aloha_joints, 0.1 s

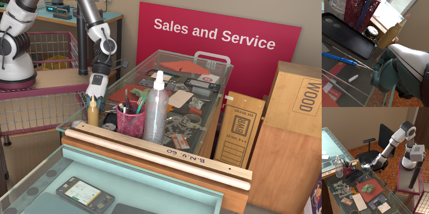R joints -59 26 -17 124 -56 35 125, 693 161 896, 0 0 -100, 84 -54 0, 0, tips 18 38 106, 19 52 108, 7 43 71, -10 41 64. Camera 1604 -86 1441, -77 42 -48, 43 90 10
[-1.026, 0.457, -0.301, 2.164, -0.981, 0.612, 2.181, 0.00, 0.018, 0.038, 0.106, 0.019, 0.052, 0.108, 0.007, 0.043, 0.071, -0.010, 0.041, 0.064]

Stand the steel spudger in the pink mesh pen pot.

[-1.026, 0.457, -0.301, 2.164, -0.981, 0.612, 2.181, 0.00, 0.018, 0.041, 0.104, 0.020, 0.047, 0.105, 0.007, 0.043, 0.068, -0.010, 0.041, 0.061]
